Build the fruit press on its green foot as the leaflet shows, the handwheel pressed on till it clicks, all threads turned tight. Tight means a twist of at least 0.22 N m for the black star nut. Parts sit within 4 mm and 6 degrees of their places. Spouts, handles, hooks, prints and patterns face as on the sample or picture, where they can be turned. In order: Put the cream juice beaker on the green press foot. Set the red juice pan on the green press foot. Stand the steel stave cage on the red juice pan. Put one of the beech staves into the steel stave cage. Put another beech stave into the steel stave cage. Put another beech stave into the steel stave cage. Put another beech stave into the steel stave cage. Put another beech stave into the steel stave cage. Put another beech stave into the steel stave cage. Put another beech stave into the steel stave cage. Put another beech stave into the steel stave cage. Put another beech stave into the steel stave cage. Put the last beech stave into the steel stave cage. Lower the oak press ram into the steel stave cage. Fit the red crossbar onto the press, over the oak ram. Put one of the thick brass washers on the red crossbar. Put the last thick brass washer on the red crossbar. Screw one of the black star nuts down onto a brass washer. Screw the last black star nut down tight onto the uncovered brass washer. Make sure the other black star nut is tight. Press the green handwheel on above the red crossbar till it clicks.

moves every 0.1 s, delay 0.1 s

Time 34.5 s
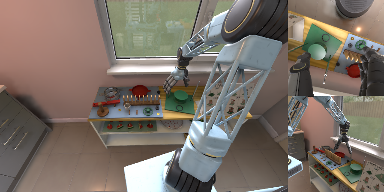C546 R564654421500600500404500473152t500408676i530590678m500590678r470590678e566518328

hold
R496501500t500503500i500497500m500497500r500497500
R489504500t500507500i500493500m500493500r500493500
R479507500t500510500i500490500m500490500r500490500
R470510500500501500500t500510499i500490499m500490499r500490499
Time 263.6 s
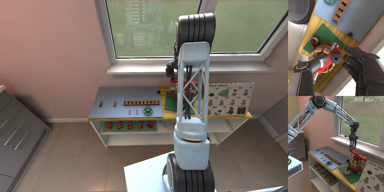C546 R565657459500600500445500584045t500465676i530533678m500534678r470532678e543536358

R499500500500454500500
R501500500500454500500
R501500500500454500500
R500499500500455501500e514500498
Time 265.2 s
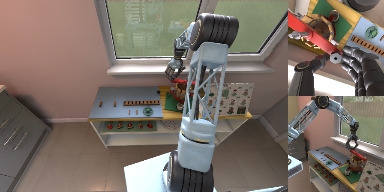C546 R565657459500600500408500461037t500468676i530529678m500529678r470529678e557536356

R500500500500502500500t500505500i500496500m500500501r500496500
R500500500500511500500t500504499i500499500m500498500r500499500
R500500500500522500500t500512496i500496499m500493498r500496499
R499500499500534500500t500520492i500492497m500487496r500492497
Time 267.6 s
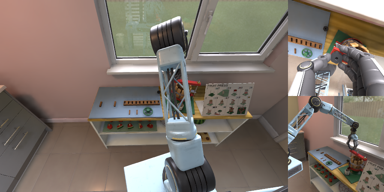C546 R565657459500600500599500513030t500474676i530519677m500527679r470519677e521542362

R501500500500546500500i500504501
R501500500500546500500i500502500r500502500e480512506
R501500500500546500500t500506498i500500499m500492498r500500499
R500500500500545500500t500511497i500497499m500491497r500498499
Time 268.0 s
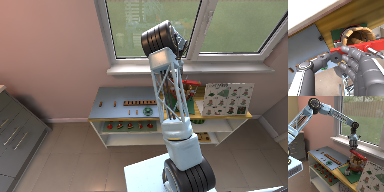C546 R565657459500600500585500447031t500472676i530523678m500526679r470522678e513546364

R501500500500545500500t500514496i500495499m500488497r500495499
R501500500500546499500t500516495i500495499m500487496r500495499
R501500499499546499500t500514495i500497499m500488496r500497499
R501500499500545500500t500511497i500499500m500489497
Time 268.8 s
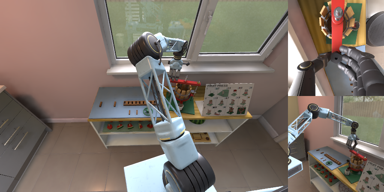C546 R565657459500600500469500405030t500474676i530519677m500527679r470519676e500557368

Rt500504499
Rt500507498i500501500m500492498
R501500499499500500500t500508498i500499500m500491498r500499500
hold
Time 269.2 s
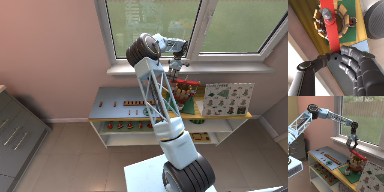C546 R565657459500600501457501410030t500472676i530522678m500526679r470521677e499558368

hold
R500500499500498500500t500505499m500494499
R500500499500496500500t500501500i500501500m500498500r500501500
Rt500499500m500501500
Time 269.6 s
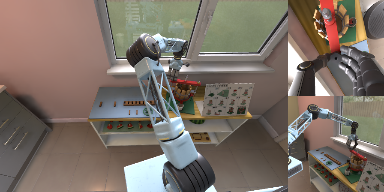C546 R565657459500600500458500409030t500473676i530521677m500526679r470521677e499558369

R500500499500497500500i500502500r500502500
R500500500500489500500t500499500i500502500r500502500
R500500500500478500500i500502500m500501500r500502500
R501500500500466500500t500497500i500504500m500504500r500504500
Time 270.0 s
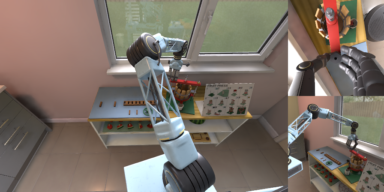C546 R565657459500600500466500406033t500471677i530522677m500527679r470522677e500557368

R500500500500458501500t500493499i500508500m500507499r500508500
R499500500500455501500t500492499i500509500r500509500e514488495
R500500499500454500500t500496499m500503499
R499500500500454500500r500504501
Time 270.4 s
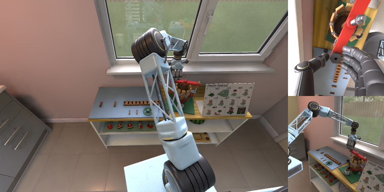C546 R565657459500600500523500403044t500465676i530529678m500533678r470529677e505552367

R500499500500455500500t500501500m500499500
R501499500500455500500
R500499500500455500500
R500499500500455501500
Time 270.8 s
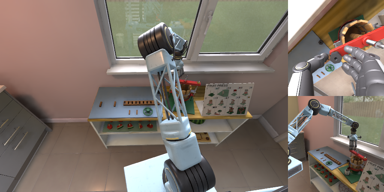C546 R565657459500600500580500440046t500464676i530533678m500533678r470533678e512547364

R500500500500454501500e515492496
R500500500500454500500
R499500500500455500500
R500500499500455500500
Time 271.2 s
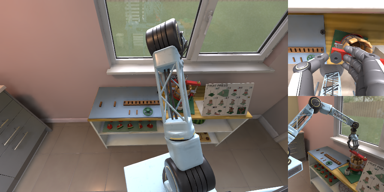C546 R565657459500600500600500505045t500465676i530533678m500533678r470533678e519543363

R501500500500455501500
R500499500500455501500
R500500500500455500500
R500499500500455500500
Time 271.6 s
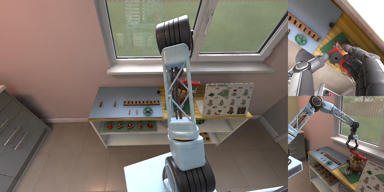C546 R565657459500600500574500567045t500465676i530533678m500533678r470533678e528539361

R499499500500454501500
R500500500500454501500
R500500499500455500500
R500500500500455500500e513497498
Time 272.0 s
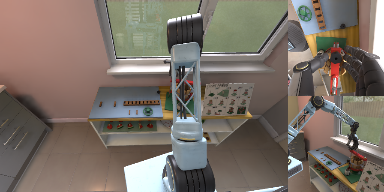C546 R565657459500600500514500599045t500465676i530533678m500533678r470533678e535537359

R500500500500455500500
R500500500500455500500
R500500500500455501500
R500500500500455501500
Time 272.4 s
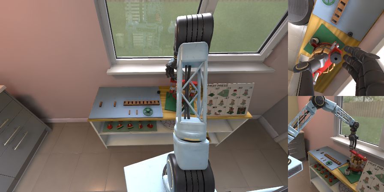C546 R565657459500600500448500585045t500465676i530533678m500533678r470533678e542536358

R501500500500455500500
R500499500500454500500
R500499500500454500500
R500500500500455500500
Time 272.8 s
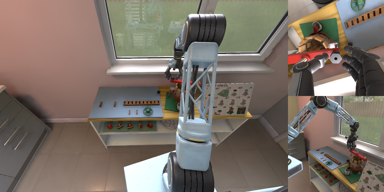C546 R565657459500600500405500533045t500465676i530533678m500533678r470533678e550536357

R500500500500457500500
R500500500500464501500
R500500500500473501500
R500500500500486500500
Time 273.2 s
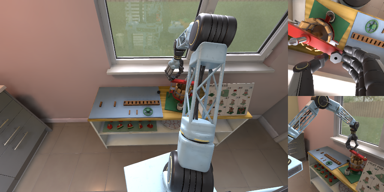C546 R565657459500600500404500471045t500465676i530533678m500533678r470533678e556536356

hold
R500500500500500500500
hold
Rt500502500i500499501m500498500r500497500
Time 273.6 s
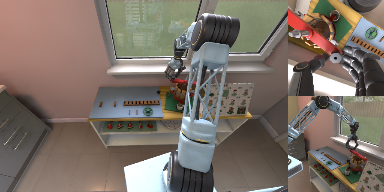C546 R565657459500600500409500459045t500465676i530533678m500533678r470533678e558536356

R500500499500502500500t500505500i500495501m500495500r500495500
R501500499500503500500i500496500r500495500
Rt500505500i500494500m500495500r500495500
Rt500505500i500494500m500495500r500495500
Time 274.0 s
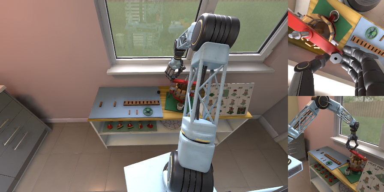C546 R565657459500600500408500461038t500468676i530530678m500529678r470529678e558536356

Rt500505500m500495500r500495500
R500500500500503500500t500504499i500498499m500498499r500498499
R500500500500512500500t500513496i500495498m500493498r500495498
R500500500500524500500t500521492i500491497m500488496r500491497e487499501
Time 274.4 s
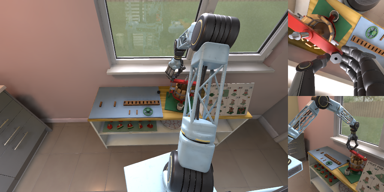C546 R566657459500600500407500463033t500471676i530524678m500527679r470524678e558536356

R499500500500535500500t500521492i500491497m500487496r500491497
R498500500500542500500t500520492i500492498m500483495r500492498
R498499500500545499500t500518493i500496499
R498499501500546499500t500515495i500499500m500485496r500499500
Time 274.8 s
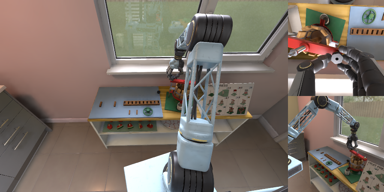C546 R566657459499600500400499510030t500475675i530515675m500529678r470515675e552536357

R498499501500546500500t500512496i500502501m500487497r500502501
R498499501500546500500t500509498i500504502m500489498r500504502
R498500501500546499500t500507498i500505502m500490498r500505502
R499500502500546499500t500506498i500505501m500491498
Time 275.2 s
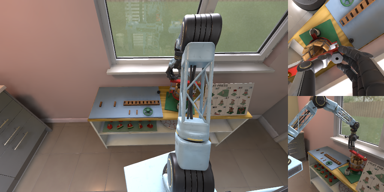C546 R566657458499600500429500571031t500475675i530515676m500529678r470515675e545536358

R499500502500546500500t500504499i500504501m500493499r500504501
R500500501500546500500
R499500501500546500500t500506498m500492498
R499500501500546499500t500508498r500499500
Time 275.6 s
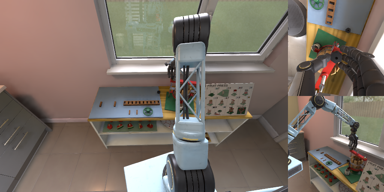C546 R566657459500600500491500600031t500473676i530520677m500527679r470520677e538537359

R499500501500545499500r500499500
R499500500500545500500i500499500e480506504
R500500501500546500500
R500500501500546500500t500507498r500501500
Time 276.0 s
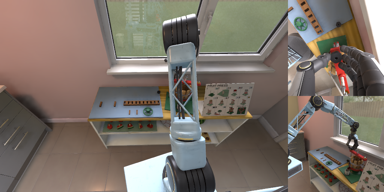C546 R565657459500600500556500583030t500473676i530520677m500527678r470519677e530538360

R500500501500546499500i500501500m500494498
R501500501500546499500t500506498
R501500501500545500500r500501500
R501500500500545500500
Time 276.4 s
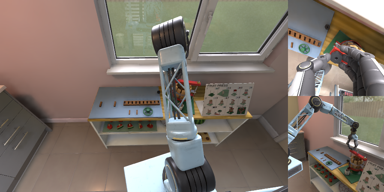C546 R565657459500600500596500528031t500473676i530520677m500527678r470520677e522541362

R501500500500546499500t500507498i500499500m500493498r500499500
R501500500500546499500t500510497m500492498
R501500500500546500500t500511496i500498499r500498499e480512505
R502500500500546500500t500511497m500491498
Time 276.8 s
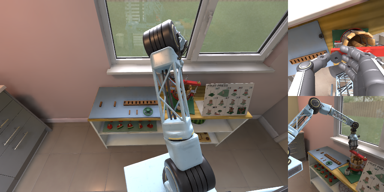C546 R565657459500600500592500461030t500473676i530520677m500527678r470520677e516545364

R501500500500545499500t500510497r500499500
R502500499500545499500
R502500499500546500500t500508497
R502500499500546500500t500508498
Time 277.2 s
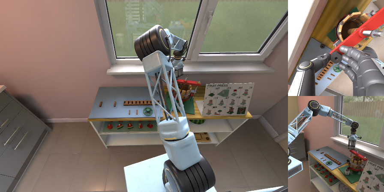C546 R565657459500600500546500411030t500473676i530519676m500527679r470519677e507550366

R502500499500546500500t500507498i500501501m500492498
R501500499500543500500r500501500
R501501499500536500500t500506498m500493498e487514505
R501500499499526500500i500501500
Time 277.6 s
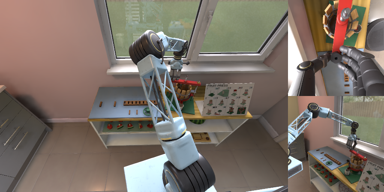C546 R565657459500600501480500402030t500473676i530520677m500527679r470518677e502555368

R501500499499513500500r500501500
hold
Rt500507498m500492498
Rt500509498i500499500m500491498r500499500
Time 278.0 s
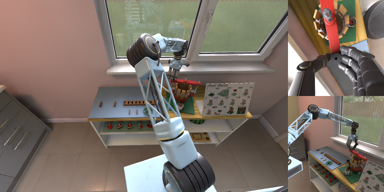C546 R565657459500600500457500410030t500473676i530520677m500527678r470520677e499558369

Rt500506499m500494499
R500500499500498500500t500501500i500499500m500499500r500499500
R500500499500497500500t500499500i500501500m500501500r500501500
Ri500502500r500502500
R501501499500496500500t500499499i500503500r500503500
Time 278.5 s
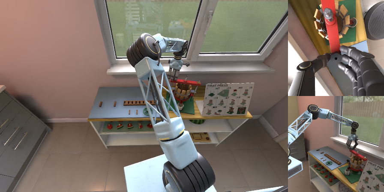C546 R565657459500600500459500409033t500472676i530520677m500528679r470519677e499558369

R500500499500486500500t500499500m500501500
R500500500500475500500t500496500i500504500m500504500r500504500
R500500500500464500500t500492500i500510501m500507500r500510501
R500500500500457500500t500491500m500505500r500510501
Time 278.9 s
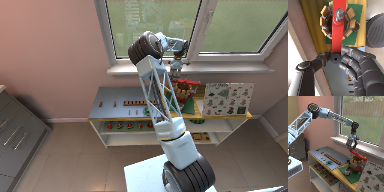C546 R566657459500600500485500401038t500469676i530524677m500530679r470523677e501556368

R500499500500455500500t500496500i500507501m500502500r500508501
R500499499500455500500m500500499e513488496
R499500500500455500500t500501500i500502500m500499499
R500500500500455500500
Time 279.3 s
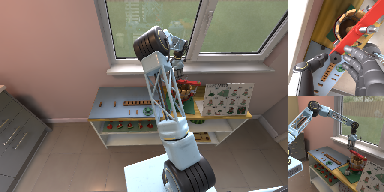C546 R566657459500600500558500419046t500464676i530532678m500533678r470532678e509549366

R500499500500454501500r500501500
R501499500500454501500
R500500500500455500500
R499500500500455500500
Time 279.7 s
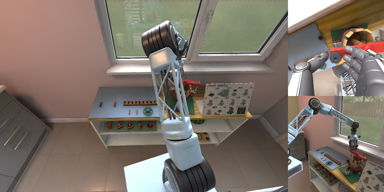C546 R566657459500600500594500466046t500464676i530533678m500533678r470533678e515545364

R500499500500455500500e515492496
R501499500500455501500
R500500500500455501500
R500500500500455500500
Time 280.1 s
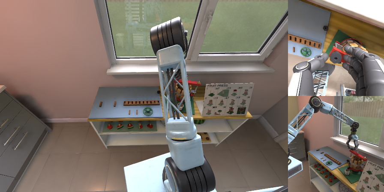C546 R566657459500600500594500533046t500464676i530533678m500533678r470533678e522542362

R499500499500454500500
R499500499500454501500
R501499500500455501500e515495497
R501499500500455500500
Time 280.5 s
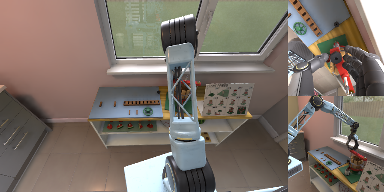C546 R565657459500600500544500590046t500464676i530533678m500533678r470533678e531538360

R499500500500455500500
R500500500500455500500
R501500500500455501500
R500500500500455501500
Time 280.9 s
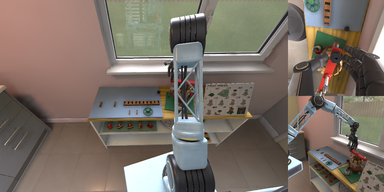C546 R565657459500600500485500599046t500464676i530533678m500533678r470533678e536537359

R500500500500454500500
R500500500500454500500
R500500500500455500500
R500500500500455500500
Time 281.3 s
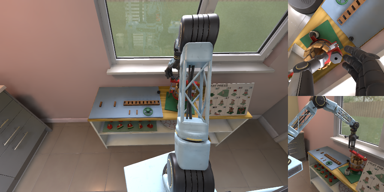C546 R566657459500600500425500567046t500464676i530533678m500533678r470533678e545536358

R500499499500455500500
R500500500500455501500
R500500500500455501500e514501498
R500500500500458500500
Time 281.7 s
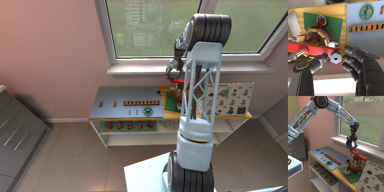C546 R566657459500600500400500504046t500464676i530533678m500533678r470533678e552536357

R499499500500465500500
R501499500500475500500
R501500500500488500500
hold
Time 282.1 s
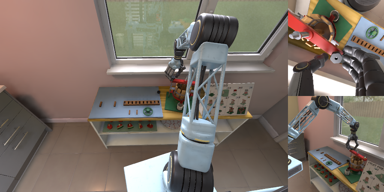C546 R566657459500600500409500459046t500464676i530533678m500533678r470533678e556536356

hold
hold
R499500500500502500500t500503500i500497500m500497500r500497500
R499500500500503500500t500506500i500495500m500495500r500495500
